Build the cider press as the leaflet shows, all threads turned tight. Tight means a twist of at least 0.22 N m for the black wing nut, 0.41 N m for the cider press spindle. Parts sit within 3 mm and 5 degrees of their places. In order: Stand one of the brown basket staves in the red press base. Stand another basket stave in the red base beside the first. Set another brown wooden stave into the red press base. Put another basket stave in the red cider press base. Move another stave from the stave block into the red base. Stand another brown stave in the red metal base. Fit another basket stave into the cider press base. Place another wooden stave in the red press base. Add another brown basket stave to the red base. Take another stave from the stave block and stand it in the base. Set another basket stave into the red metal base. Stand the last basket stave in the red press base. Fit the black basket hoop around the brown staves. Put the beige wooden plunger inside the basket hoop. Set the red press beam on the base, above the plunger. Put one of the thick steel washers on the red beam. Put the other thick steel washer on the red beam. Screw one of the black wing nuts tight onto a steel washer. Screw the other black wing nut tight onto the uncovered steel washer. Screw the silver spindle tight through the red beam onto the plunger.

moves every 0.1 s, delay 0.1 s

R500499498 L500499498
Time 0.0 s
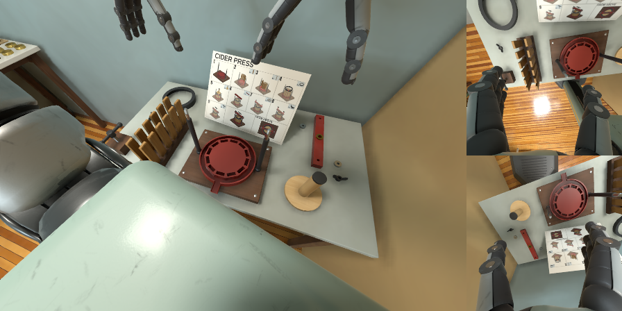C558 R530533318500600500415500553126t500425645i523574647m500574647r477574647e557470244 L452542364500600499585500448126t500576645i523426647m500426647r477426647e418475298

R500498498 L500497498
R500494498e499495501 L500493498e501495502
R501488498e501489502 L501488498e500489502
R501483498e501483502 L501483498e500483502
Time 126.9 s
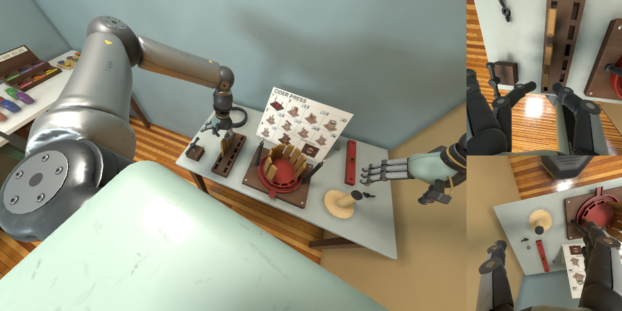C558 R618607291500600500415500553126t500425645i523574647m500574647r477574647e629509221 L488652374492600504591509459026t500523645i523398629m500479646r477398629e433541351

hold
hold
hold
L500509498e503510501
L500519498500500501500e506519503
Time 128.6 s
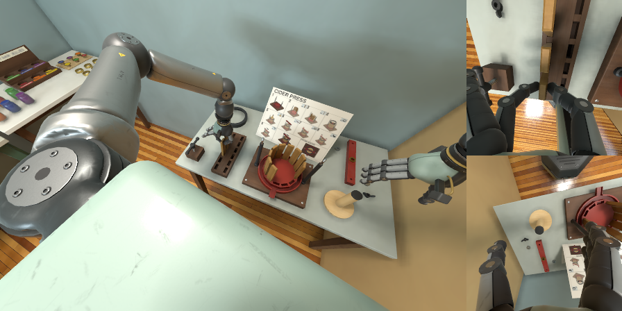C558 R618607291500600500415500553126t500425645i523574647m500574647r477574647e629509221 L488662373491600504591509459009t500513645i523398629m500486647r477398629e435548352

L500470498500499500500t500478487i500506505m500535478r500504504
L504458495500493500500t500477487i500506505m500535478r500506505
L510451491500487500500t500477487i500506505m500535478r500506505
L520451484500482500500i500506505r500506505e513472500
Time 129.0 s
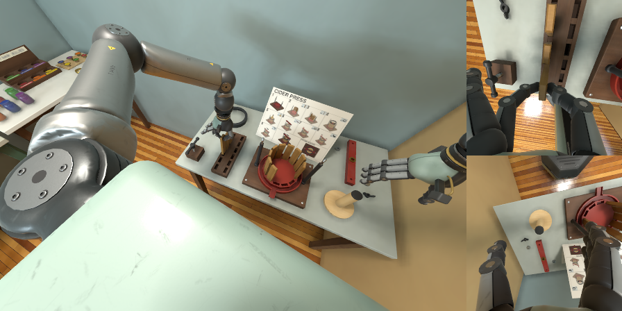C558 R618607291500600500415500553126t500425645i523574647m500574647r477574647e629509221 L489650372491600504593509463005t500511644i523403634m500488646r477401632e433543351

L531454477499479500500t500478488i500507505r500507505e525462500
L538458471499475500500i500507504r500507504e533467500
L541463467499472500500i500504503r500507504e537469498
L543468465499472500500i500505503r500507504e539471496
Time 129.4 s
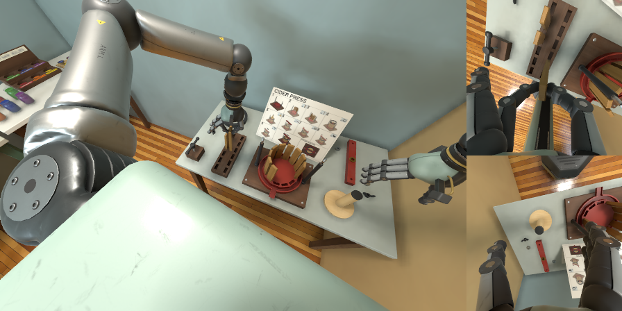C558 R618607291500600500415500553126t500425645i523574647m500574647r477574647e629509221 L501630363491600501599509494005t500511644i523411640m500488646r477409638e441530351

L544471465500473500500i500505503r500506504e542473493
L546472464500475500500i500502501r500506503e543475491
L546473463499476500500i500502501r500507503e542478489
L545476463499475500500e539486490
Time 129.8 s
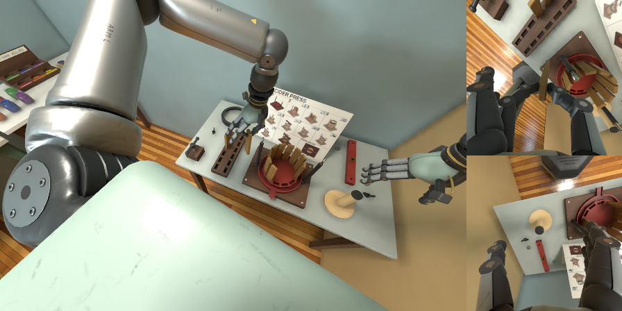C558 R618607291500600500415500553126t500425645i523574647m500574647r477574647e629509221 L520617348491600498594509534005t500511644i523415642m500488646r477416642e458517348

L546478463499473499500e540488488
L545483465499470499500i500502501r500502501e539490486
L542490466500468500500e537498488
L538504468500470500500e536511493
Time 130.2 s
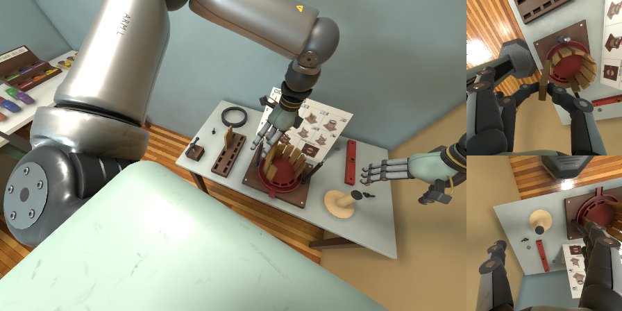C558 R618607291500600500415500553126t500425645i523574647m500574647r477574647e629509221 L540608333493600494573509568005t500511644i523416643m500488646r477422644e474511342

L533520473500476499500
L519540484500484499500
L506556495500492499500i500502501
L498562500
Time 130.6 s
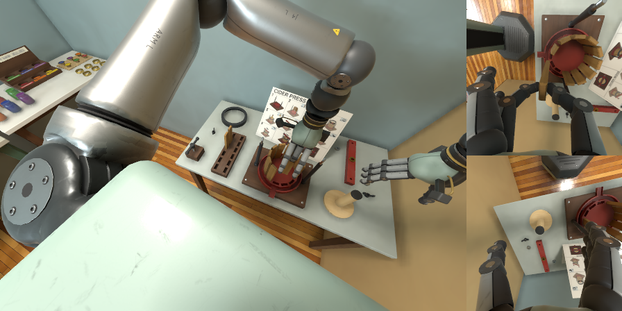C557 R618607291500600500415500553126t500425645i523574647m500574647r477574647e629509221 L554617322495600493544509589005t500511644i523417643m500488646r477422645e488519341

L497557501
L497544500
L498530499
L498515499
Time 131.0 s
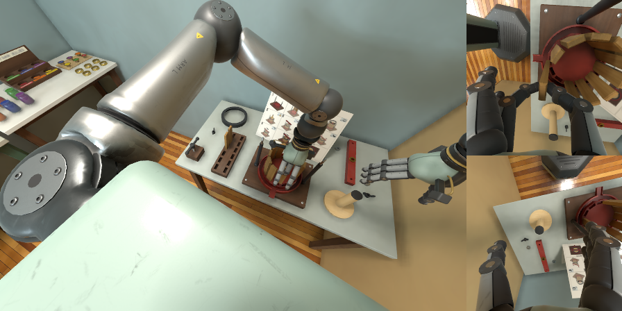C558 R618607291500600500415500553126t500425645i523574647m500574647r477574647e629509221 L554641321496600492542509590005t500511644i523419644m500488646r477423645e493534343

L498505499500500500500
hold
hold
hold
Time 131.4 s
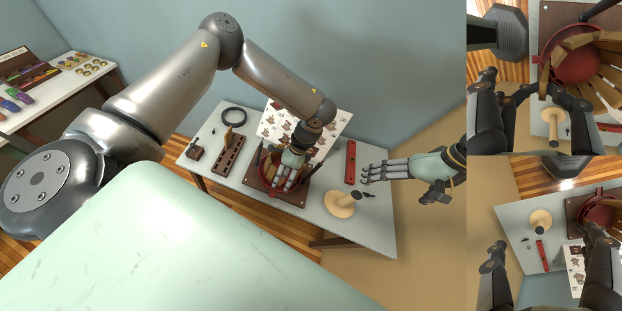C558 R618607291500600500415500553126t500425645i523574647m500574647r477574647e629509221 L554645321496600492542509590005t500511644i523419644m500488646r477423645e494537343

hold
hold
L498499501
hold
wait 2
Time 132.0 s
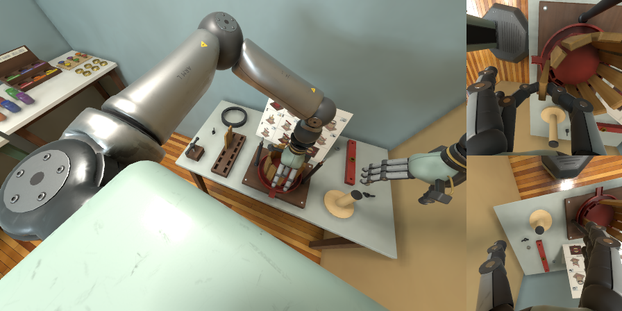C558 R618607291500600500415500553126t500425645i523574647m500574647r477574647e629509221 L554645322496600492542509590005t500511644i523419644m500488646r477423645e493537343

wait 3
L499501501
L500503504500499501500
L500503504
L500502503
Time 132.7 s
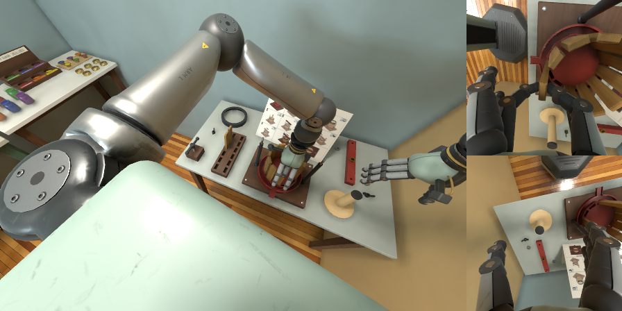C558 R618607291500600500415500553126t500425645i523574647m500574647r477574647e629509221 L554646323495600492541509591005t500511644i523419644m500488646r477423645e494538343

L499501502
L499501501500500500500
hold
L499499500
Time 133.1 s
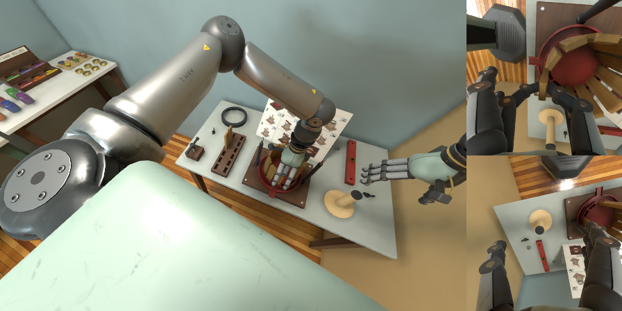C558 R618607291500600500415500553126t500425645i523574647m500574647r477574647e629509221 L555647324495600492541510591005t500511644i523419644m500488646r477423645e495538343

L499499500
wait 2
L499501500
L499503500
L499506500
L498507500
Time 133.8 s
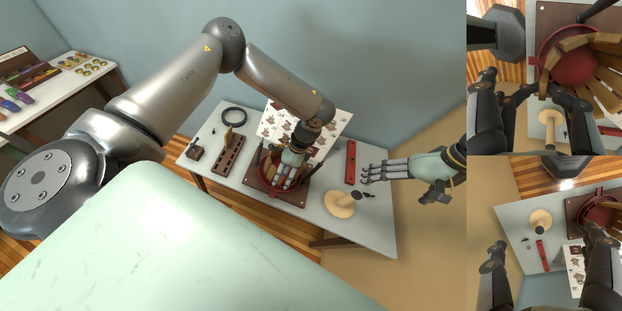C558 R618607291500600500415500553126t500425645i523574647m500574647r477574647e629509221 L555648324495600492541510591005t500511644i523419644m500488646r477423645e495539343

L498509500
L498511500
L498511499
L498509499
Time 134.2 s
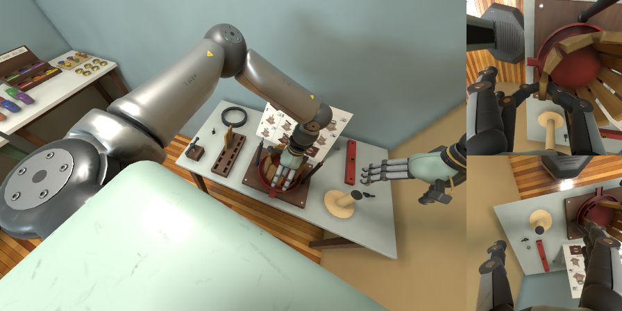C558 R618607291500600500415500553126t500425645i523574647m500574647r477574647e629509221 L555652324495600492541510591005t500511644i523419644m500488646r477423645e496542342

L499505500
hold
hold
hold
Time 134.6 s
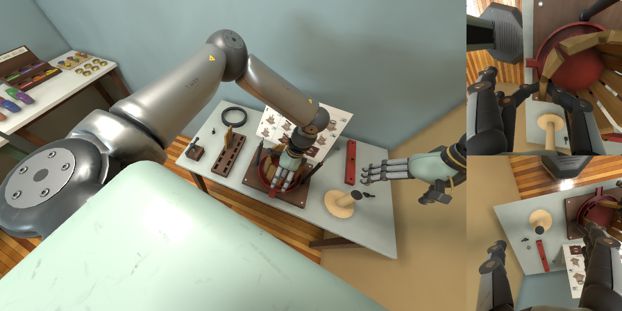C558 R618607291500600500415500553126t500425645i523574647m500574647r477574647e629509221 L555655324495600492541510591005t500511644i523419644m500488646r477423645e496544342

hold
Lt500483492m500528485
L498499499t500494498m500510496
Lt500501500m500500501
L499499500m500499500
L499499500t500501500
Lm500500499
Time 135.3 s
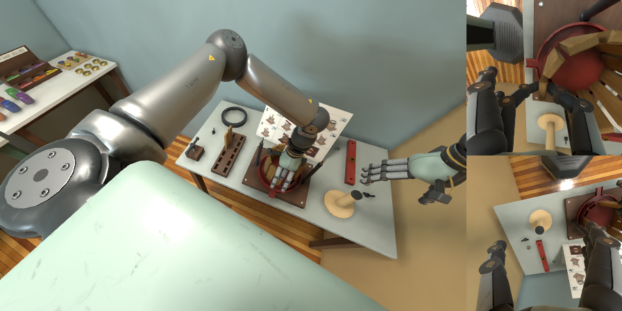C558 R618607291500600500415500553126t500425645i523574647m500574647r477574647e629509221 L555655324495600492541510591009t500513644i523419644m500486647r477423645e496544342

L498498499t500504499i500497499m500498499r500497499
L498494499500499500500t500509500i500491495m500493500r500490495
L497480500500493500500t500510500i500486491m500492500r500486493
L494466502500486500500t500507501i500487491m500495501r500486492
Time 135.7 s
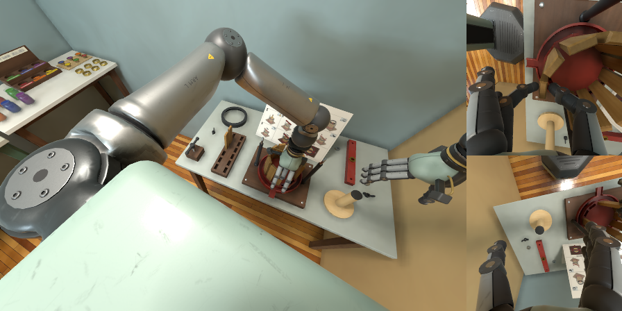C558 R618607291500600500415500553126t500425645i523574647m500574647r477574647e629509221 L555653324495600492539510591018t500518644i523414642m500482646r477417642e496543342

L484455508500478500500t500503501r500488492
L471452514500471500500i500493494r500489492
L457462521500468499500i500495495r500492493e444482517
L447481526499470500500e439492515
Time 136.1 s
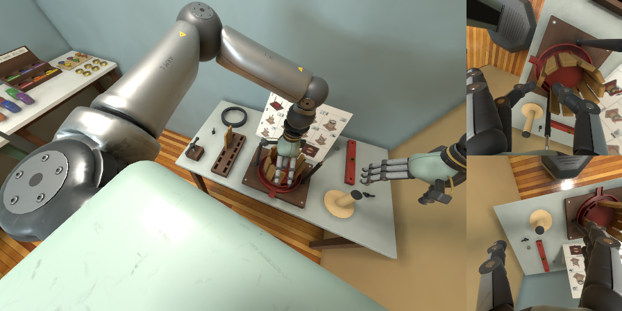C558 R617607291499600500415500553126t500425645i523574647m500574647r477574647e629509221 L546634329499600491504509600026t500523645i523402634m500478647r477401632e483535348

L443496530499473500500i500495496r500498498e437502512
L444505531500475500500r500496496e440507507
L447508534500476500500r500496496e445508502
L451509539500477500500i500496497r500496496
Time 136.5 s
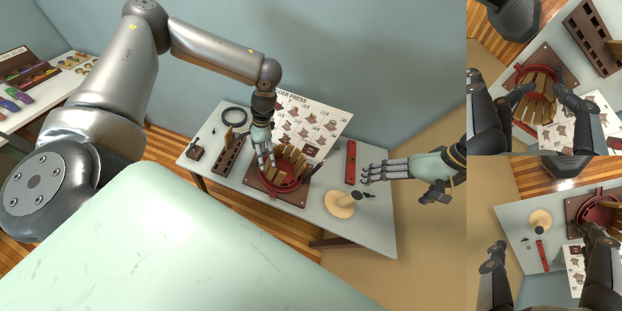C558 R618607291500600500415500553126t500425645i523574647m500574647r477574647e629509221 L523633342503600491464509593026t500523645i523400631m500478647r477401632e455534353

L456509545500477501500
L460509550500476501500r500496496
L464511553501475500500
L466513554501474500500e484509497
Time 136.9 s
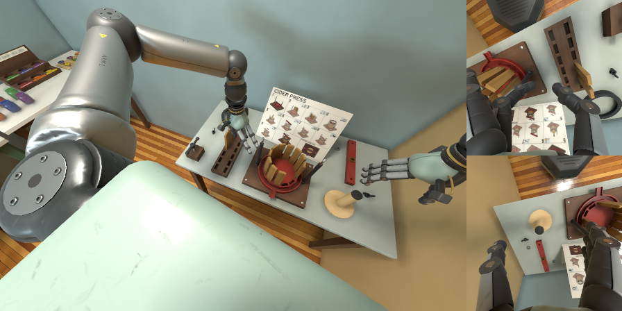C558 R618607291500600500415500553126t500425645i523574647m500574647r477574647e629509221 L505637363506600492434510574026t500523645i523397629m500478647r477401632e435538351

L470517549501475500500e491509498
L474522541501477500500e498512500
L483524526501483500500
L493522511501491500500r500496496
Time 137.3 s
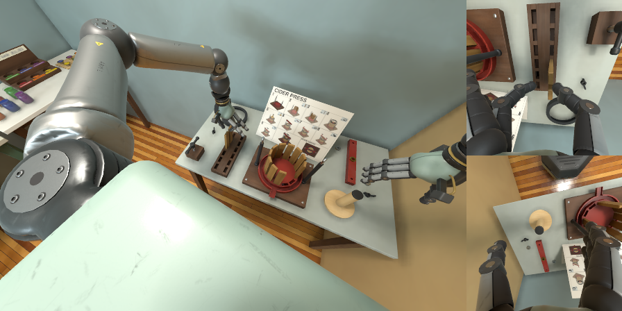C558 R618606291500600500415500553126t500425645i523574647m500574647r477574647e629509220 L493646383508600495412509546026t500523645i523397629m500478647r477401632e429542350

L498515502501496501500
L500505499
Lr500496496
hold
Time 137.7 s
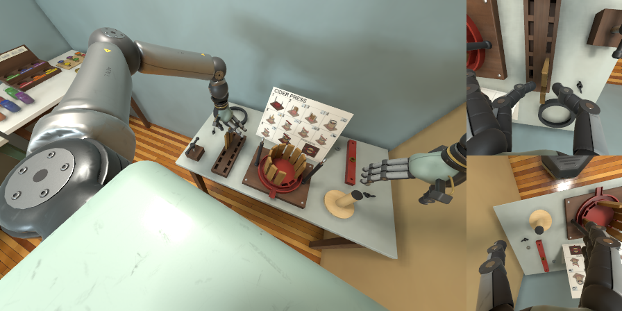C558 R618607291500600500415500553126t500425645i523574647m500574647r477574647e629509221 L492652384508600496409508541026t500523645i523397629m500478647r477401633e430546351

hold
Lr500496496
hold
L500499499
L501499499r500496496
L501499498
